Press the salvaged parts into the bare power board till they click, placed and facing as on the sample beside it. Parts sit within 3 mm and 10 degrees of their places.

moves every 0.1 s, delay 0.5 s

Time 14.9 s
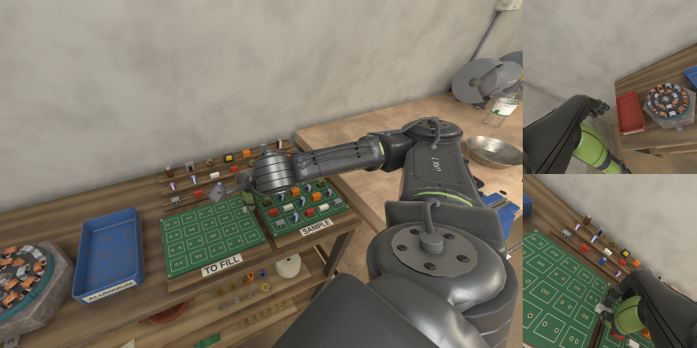C545 R493623342500600500458500591001t515534624i516555625m506545563r490541557l479540551e578570338 L362559248500600501567500425096t515512623i521394624m504394625r487393622l472396602e401520157 E458543

hold
hold
R501499500
hold
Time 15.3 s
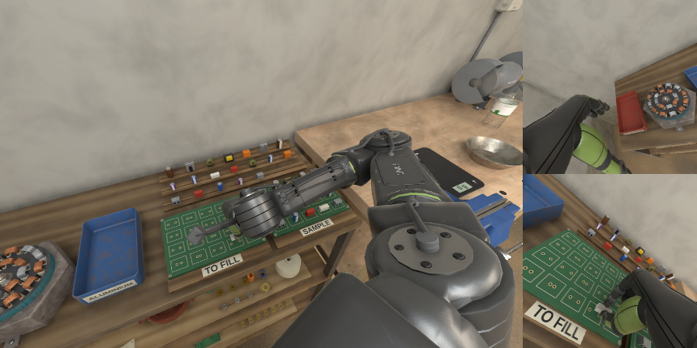C545 R487630328500600500458500591001t515534624i516555625m506545563r490543556l478541551e565578341 L362559248500600501567500425096t515512623i521394624m504394625r487393622l472396602e401520157 E458543

R501500500
R502500501
hold
R501499500
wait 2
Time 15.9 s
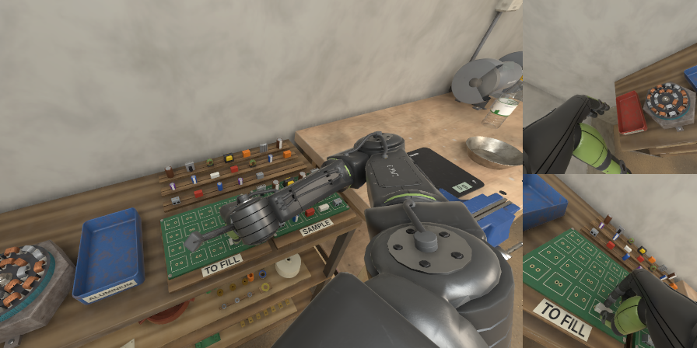C545 R486631326500600500458500591001t515534624i516555625m506545563r490543556l478541551e564579342 L362559248500600501567500425096t515512623i521394624m504394625r487393622l472396602e401520157 E458543

R500501500501501500500
R500503502503503500500
R500504502504503499500
R501504501
R501504500
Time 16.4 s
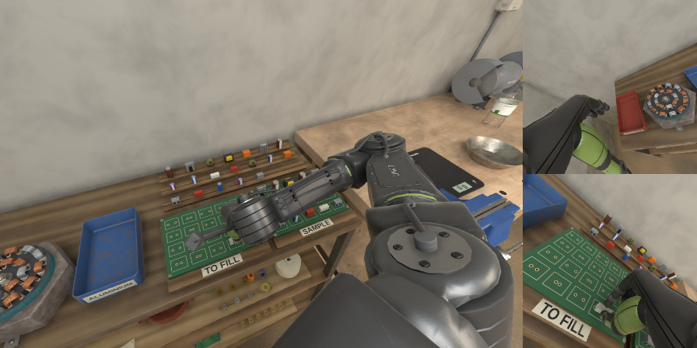C545 R486631327500600500458500591001t515534624i516555625m506545563r490543556l478541551e564579341 L362559248500600501567500425096t515512623i521394624m504394625r487393622l472396602e401520157 E458543

R501506499
R502506499
hold
Rt502511497
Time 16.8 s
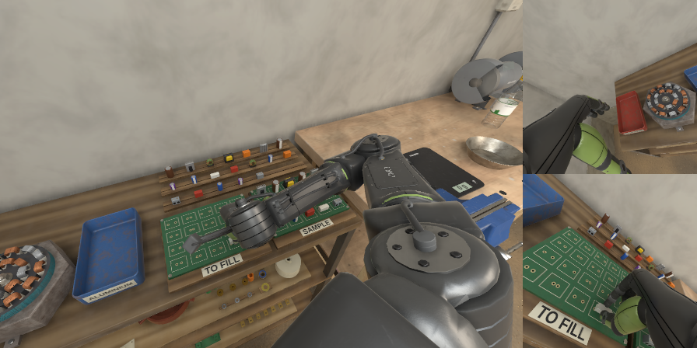C545 R486633328501600503460497592001t515534624i516555625m506545563r490543556l478541551e562581342 L362559248500600501567500425096t515512623i521394624m504394625r487393622l472396602e401520157 E458543

hold
Rt502512496i503483493
R503504497504500503500t503522491i505474487m500500501r500500501
R505505495510500507500t505532485i508465480
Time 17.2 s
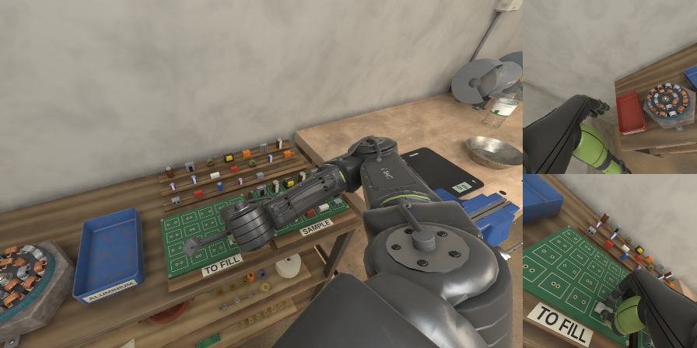C545 R486634328501600505461496592000t515536623i516557626m506545563r490543556l478541551e561582342 L362559248500600501567500425096t515512623i521394624m504394625r487393622l472396602e401520157 E458543

R505506495509500506500
R504508495t503523490i506472485
R504510496t502516493i504476488
R504512497499499499500t502509496i504481491m500500501r500499501l501500501
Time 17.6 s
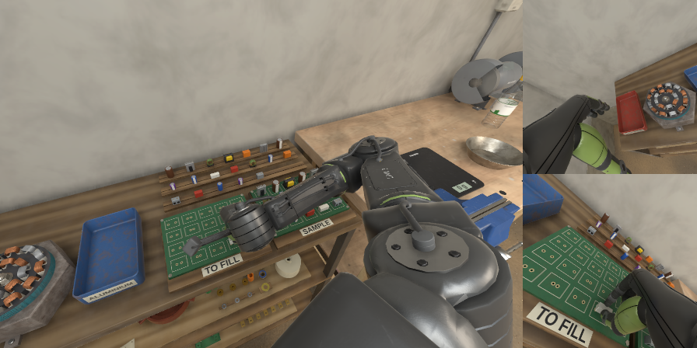C545 R486634328501600505461496592000t515536623i516557626m506545563r490543556l478541551e562582342 L362559248500600501567500425096t515512623i521394624m504394625r487393622l472396602e401520157 E458543

R504515497t501505498i502485494m500499502r500499502l501499502
R503517497t501499501i502490497m500499503r500499502
Rt501497502i502491498m500499503r500499503l500499503
Rm500500503r500499503
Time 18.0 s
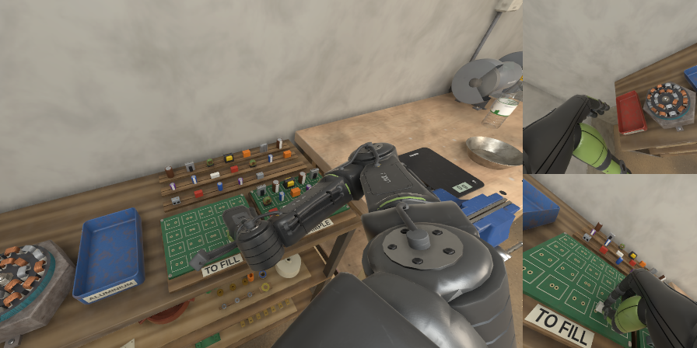C545 R486634328493598516462482591000t515543622i516555625m507545564r490543557l478541551e563585340 L362559248500600501567500425096t515512623i521394624m504394625r487393622l472396602e401520157 E458543

R504513498
R504508498m500500502r500500502l501500502
R504507498i501488496m500500502
R503507497
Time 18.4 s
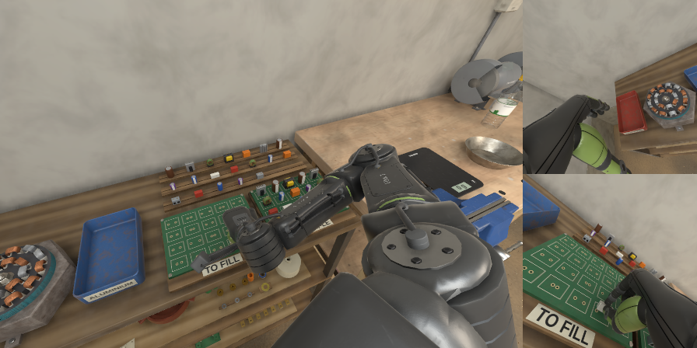C544 R486635329491598517462481590000t514544621i516558626m507544566r490542558l479541553e563586341 L362559248500600501567501425096t515512623i521394624m504394625r487393622l472396602e401520158 E458543

hold
hold
R504500497
R503495498e499495502
